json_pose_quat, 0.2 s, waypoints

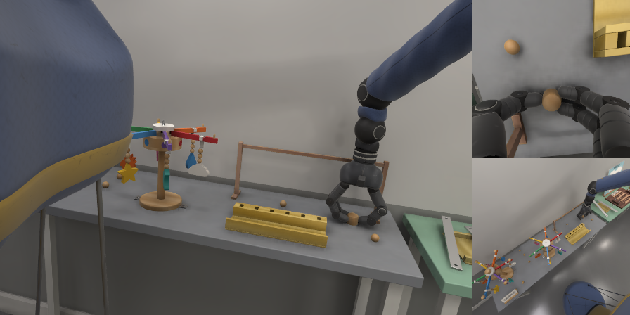R 750 -535 6, 0 0 -100, 17 99 0, 23, tips 0 -25 158, 15 20 160, -15 20 160. Base. Camera -210 -390 404, 94 20 -26, 23 -97 9
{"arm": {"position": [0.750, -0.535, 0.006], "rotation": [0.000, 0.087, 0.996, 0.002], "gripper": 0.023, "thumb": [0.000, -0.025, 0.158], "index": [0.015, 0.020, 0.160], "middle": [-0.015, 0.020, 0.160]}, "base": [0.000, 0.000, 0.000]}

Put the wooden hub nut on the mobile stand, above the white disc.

{"arm": {"position": [0.750, -0.534, 0.006], "rotation": [0.001, 0.087, 0.996, 0.003], "gripper": 0.008, "thumb": [0.000, -0.022, 0.157], "index": [0.015, 0.017, 0.159], "middle": [-0.015, 0.018, 0.159]}, "base": [0.000, -0.001, 0.000]}
